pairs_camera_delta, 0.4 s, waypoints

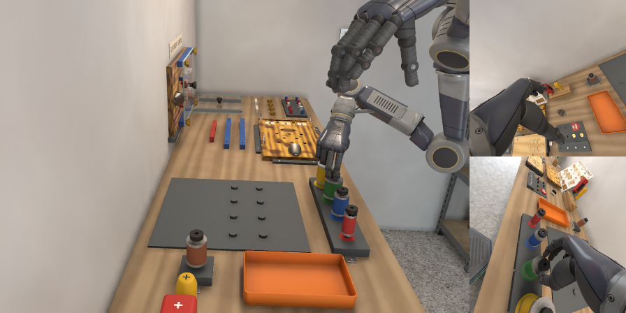R 275 42 1078, -4 91 40, -44 35 -83, 35, tips 15 22 124, 24 71 125, 6 72 125, -10 40 66, -22 39 60. L 189 -105 529, -3 91 41, 97 -7 24, 96, tips 15 12 123, 21 -106 124, 4 -106 125, -13 -107 122, -28 -104 102. Base. Camera 574, 4 -91 -41

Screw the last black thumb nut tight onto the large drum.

R: position x=+3 y=+0 z=+0 rotation rx=-0.1 ry=-2.3 rz=-1.7 grip=+1 thumb thumb_x=+0 thumb_y=+0 thumb_z=+0 index index_x=+0 index_y=+0 index_z=+0 middle middle_x=+0 middle_y=+0 middle_z=+0 ring ring_x=+0 ring_y=+0 ring_z=+0 little little_x=+0 little_y=+0 little_z=+0 | L: position x=+1 y=+0 z=+0 | base forward=+0 left=+0 turn_left=+0.0
